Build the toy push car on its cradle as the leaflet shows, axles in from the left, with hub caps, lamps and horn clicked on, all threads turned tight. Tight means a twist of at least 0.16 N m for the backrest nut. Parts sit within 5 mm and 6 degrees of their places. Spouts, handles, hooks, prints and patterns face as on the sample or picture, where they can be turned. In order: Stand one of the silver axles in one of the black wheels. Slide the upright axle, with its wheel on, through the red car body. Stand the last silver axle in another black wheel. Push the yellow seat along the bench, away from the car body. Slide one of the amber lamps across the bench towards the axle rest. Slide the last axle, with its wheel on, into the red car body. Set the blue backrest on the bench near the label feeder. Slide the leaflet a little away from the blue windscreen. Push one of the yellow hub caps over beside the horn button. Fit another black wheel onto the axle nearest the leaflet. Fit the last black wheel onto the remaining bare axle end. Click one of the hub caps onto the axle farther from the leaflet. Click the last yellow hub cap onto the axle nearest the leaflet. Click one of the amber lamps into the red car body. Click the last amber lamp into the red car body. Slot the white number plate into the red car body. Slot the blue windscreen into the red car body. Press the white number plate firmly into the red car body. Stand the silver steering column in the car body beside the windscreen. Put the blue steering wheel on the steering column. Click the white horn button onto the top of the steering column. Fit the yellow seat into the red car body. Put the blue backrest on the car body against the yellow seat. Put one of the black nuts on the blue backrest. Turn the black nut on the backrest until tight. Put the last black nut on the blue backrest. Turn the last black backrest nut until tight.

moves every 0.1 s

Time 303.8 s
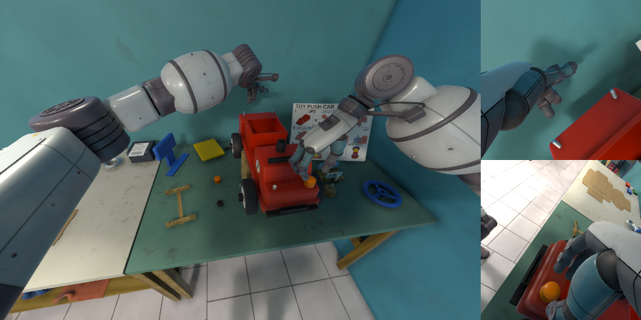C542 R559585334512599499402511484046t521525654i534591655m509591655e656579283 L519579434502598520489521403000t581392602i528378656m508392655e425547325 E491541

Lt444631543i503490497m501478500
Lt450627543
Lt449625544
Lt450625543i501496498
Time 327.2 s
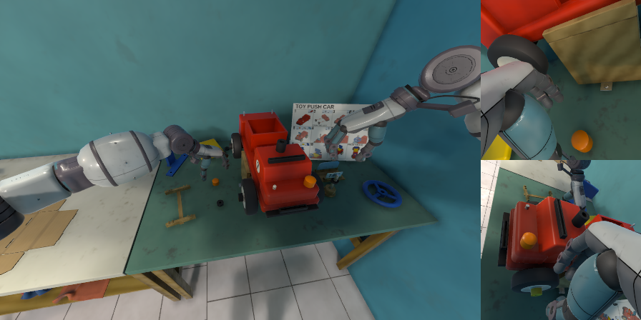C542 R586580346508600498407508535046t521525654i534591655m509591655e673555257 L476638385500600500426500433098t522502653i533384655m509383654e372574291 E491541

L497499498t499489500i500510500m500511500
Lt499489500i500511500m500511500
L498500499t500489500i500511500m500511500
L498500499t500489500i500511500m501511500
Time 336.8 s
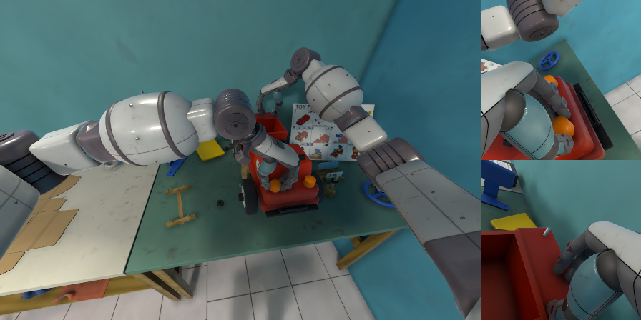C542 R538586437499600500419499559043t521527653i534589655m509590655e604576330 L531596330500600501401500485022t521465653i534423654m509422654e394559312 E491541

R501509501 L500511500
R501511501 L500513501t504467488i498516495
R501513501m501499500 L500515501
R501502502t502498500 L500501502
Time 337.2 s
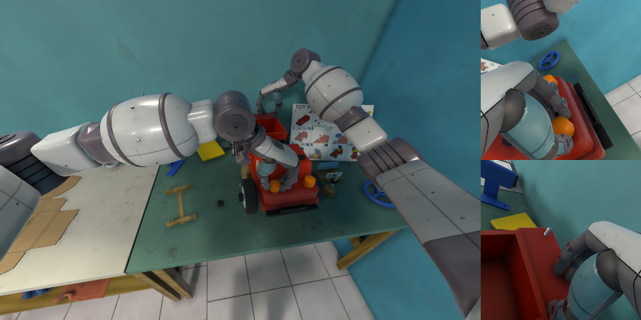C541 R538587437500600500419499559042t520527653i534590655m509590655e604576331 L531597331500600501401500484022t521465652i534423654m508422654e394559312 E491541

hold
L501502501
R501502500500500500500
Ri500501500
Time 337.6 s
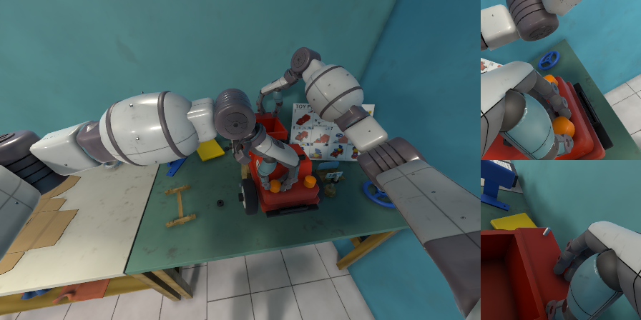C542 R538586437499600500419499559043t522526653i534589655m510589655e604576330 L531596330500600500401500484022t521465652i535423654m509422654e394559311 E491541

hold
Rm499501500 L500500501
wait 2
Rt500500501
R500500501 Lt502475492i497512496m500512495
R500492500 Lt501491498i499504499m500504499
R498482497500501500500t499500500 Lt500501500i500499500m499500500
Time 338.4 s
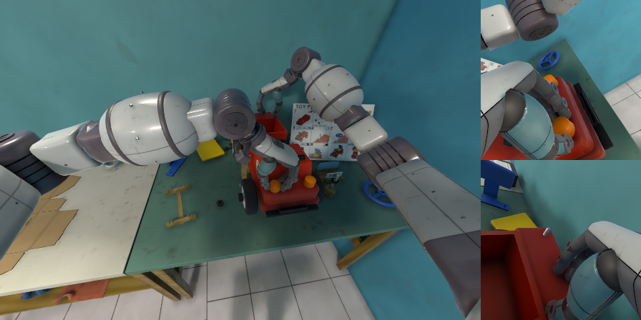C542 R538585437499600500419500559044t522526654i534590655m509590655e604575330 L531596330500600500401500485023t521466653i534422654m509422654e394559311 E491541

R491475486500503500500 Lm500499500
R484475475500506500500 L500501500i500499500
R479477466500507500500 Lt500500499i500499500m500499500
R477477463500508500500 Lt500502500i500497500m500497500
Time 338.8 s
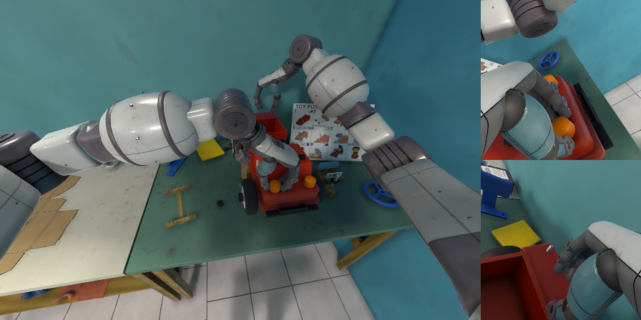C542 R533575427500600500424499564043t521526654i534590655m509590655e607575329 L531596330500600500401500485027t522468653i535420654m509420654e394559311 E491541

R475478463499508500500 Lt500506500i500492500m500492500
R476479463499508500500 L500498500t500510501i499489500m500489500
R478480466499508501500 L500488500t500507500
R480482470499507501500 L498476500t500503500
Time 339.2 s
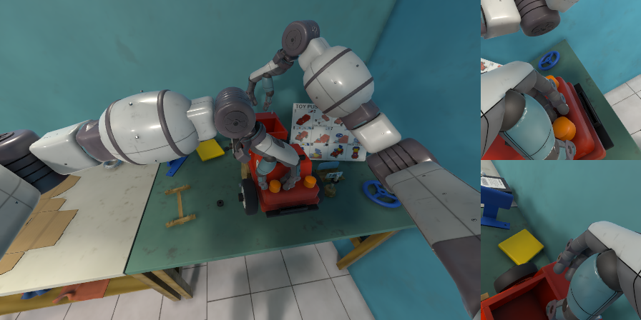C542 R523566412499600501432499573043t521526654i534590655m509590655e609575327 L531594330500600500401500485045t521476653i534410654m509410654e394558311 E491541

R485487477499505500500 L491465505501496499500
R490492485499503500500 L481460513503492498500
R495496493 L470462521503488498500e475477486
Re502496500 L462470526503484499500
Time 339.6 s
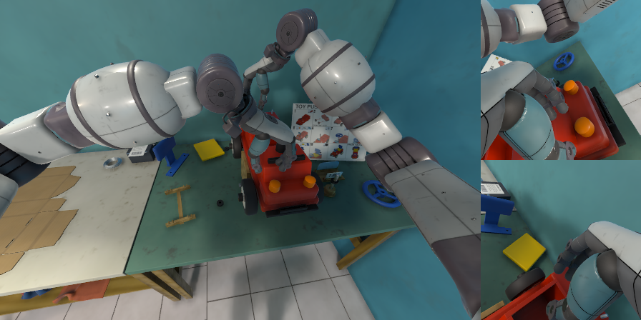C542 R518562405499600500436499577043t521526654i534590655m509590655e608575328 L524579335502600503403502475047t521476653i534409654m509408654e388549308 E491541

L458477532501482500500
L458482534499481500500
L459487533497481501500
L462487530497483501500
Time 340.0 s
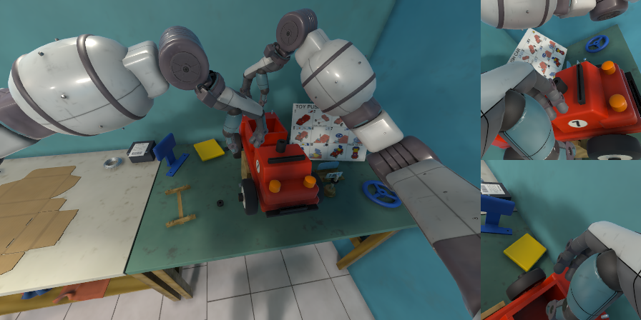C542 R518562405499600500436500577043t521526654i534590655m509590655e609574328 L509571347501600503412503452047t521476653i534409654m509408654e377544301 E491541

L470489523498487501500
L480492514499492501500
L490496506499496501500
hold
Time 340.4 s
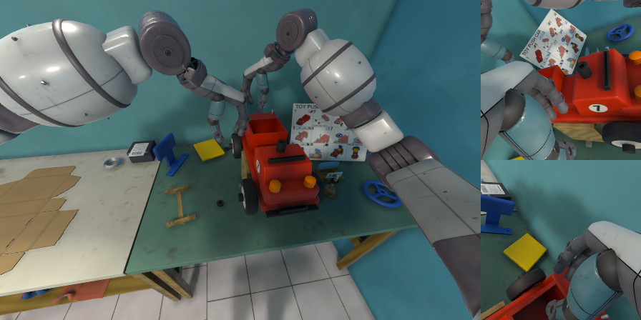C542 R518562405499600500436500577043t521526654i534590655m509590655e609574328 L497567356500600500421500438047t521476653i534409654m509408654e374542298 E491541

hold
hold
hold
L500500500 B501498500
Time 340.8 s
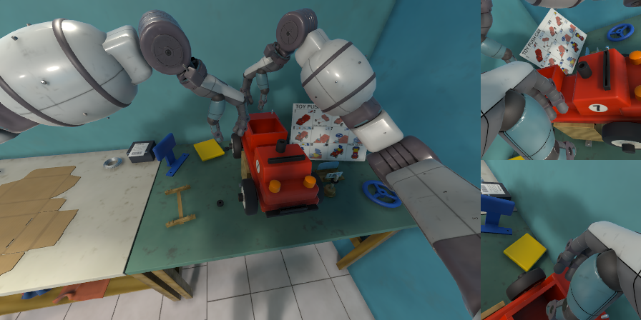C542 R518562405499600500436500577043t521526654i534590655m509590655e609574328 L497567356500600500422500438047t521476653i534409654m509408654e374542298 E491541

B504493500
B509486500
L502501502500500500500 B513479500
B516472499
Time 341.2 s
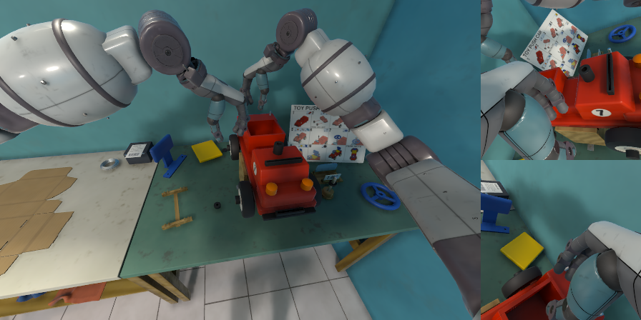C541 R518562405499600500436500577043t521526654i534590655m509590655e610574329 L497567356500600500421500438047t521476653i534409654m509408654e374542298 E491541

B519468499
B521466499
L501500500 B520467500
B519469500
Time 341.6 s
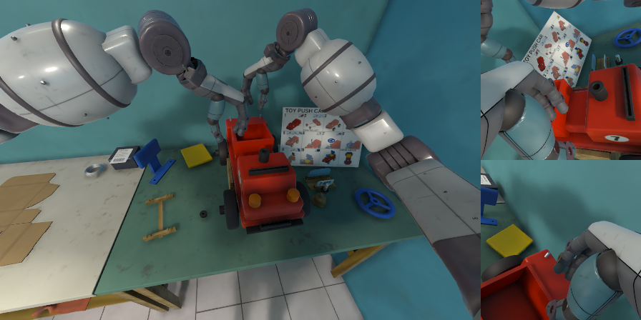C542 R518562405499600500436500577043t521526654i534590655m509590655e609574328 L497567356500600500421500438047t521476653i534409654m509408654e373542297 E491541

B517472500
B514477499
B509484499
B504492500
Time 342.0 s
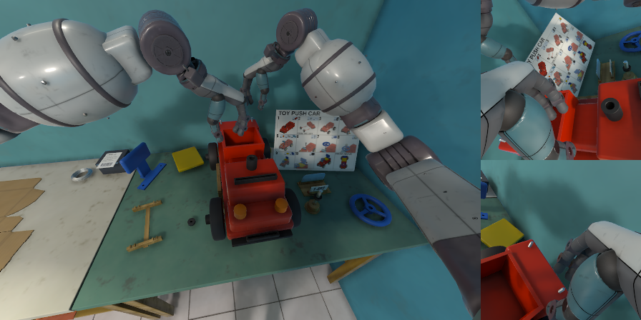C542 R518563405499600499436500577043t521526654i534590655m509590655e608574327 L497567356500600500421500438047t521476653i534409654m509408654e373542297 E491541

hold
hold
hold
hold
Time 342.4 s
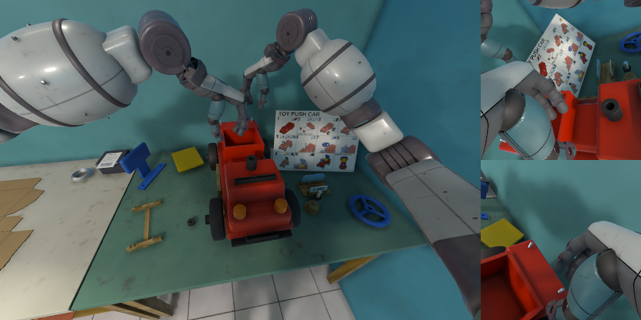C542 R518562405499600500436500577043t521526654i534590655m509590655e609574328 L497567356500600500422500438047t521476653i534409654m509408654e374542298 E491541

hold
hold
hold
hold
